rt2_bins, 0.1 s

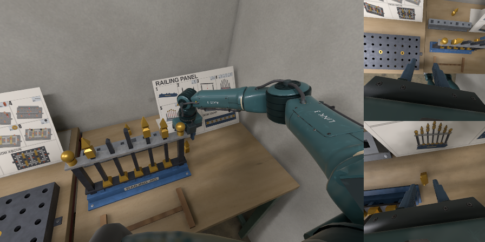R 558 -223 85, 0 0 -100, 10 -99 0, 43. L 385 268 396, 34 -6 -94, -17 -99 0, 43. Base. Head -21 42. Camera 107 -30 631, 69 -26 -67, -35 -94 0

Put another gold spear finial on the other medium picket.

0 128 128 118 127 127 129 154 128 128 128 128 128 128 156 128 128 128 128 128
